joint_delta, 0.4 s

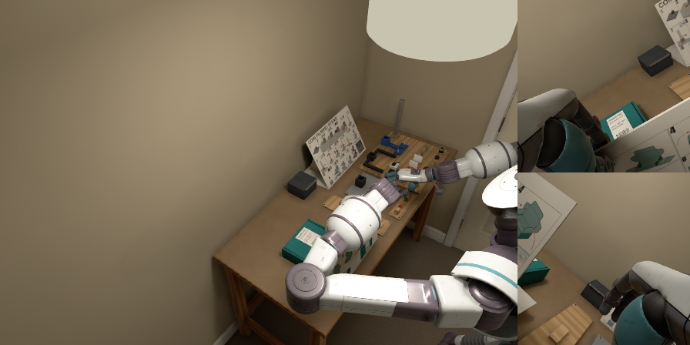R joints 90 89 -96 134 12 -27 71, 573 -311 183, 39 15 -91, 85 33 42, 60, tips 21 18 153, 30 98 155, 5 98 154. L joints 108 42 -84 133 60 -99 96, 554 57 299, -7 -1 -100, -99 -15 7, 0, tips 22 -50 153, 31 -67 154, 6 -68 154. Torso joints 512. Base. Camera 35 973 1493, 56 -49 -66, -71 -70 -8

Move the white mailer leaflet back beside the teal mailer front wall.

R501501501502502499498501t500500500i500500500 L490494478502475509514500t506469486i498520491m500510495 T499 B500500500
